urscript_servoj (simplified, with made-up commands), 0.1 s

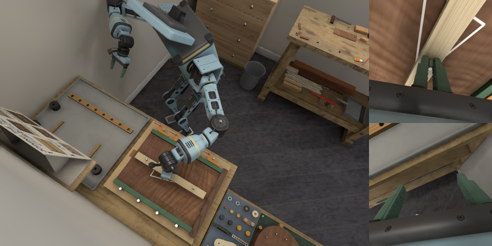R joints 125 40 -97 129 65 -74 -106, 473 -102 134, 50 18 -85, 34 -94 0, 90. L joints 118 79 -94 75 88 -92 -47, 449 633 80, -5 5 -100, -68 -73 0, 9. Torso joints 418. Base. Camera 617 908 1267, -28 -38 -88, -88 46 9
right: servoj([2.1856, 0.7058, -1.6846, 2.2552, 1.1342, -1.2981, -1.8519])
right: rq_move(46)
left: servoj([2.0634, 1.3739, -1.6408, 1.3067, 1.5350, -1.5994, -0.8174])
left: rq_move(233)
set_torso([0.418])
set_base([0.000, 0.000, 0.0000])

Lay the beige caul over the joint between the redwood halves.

right: servoj([2.1865, 0.7070, -1.6839, 2.2562, 1.1346, -1.2984, -1.8521])
left: servoj([2.0465, 1.3743, -1.6462, 1.3083, 1.5371, -1.5741, -0.8226])
left: rq_move(255)
set_base([0.000, 0.000, 0.0005])
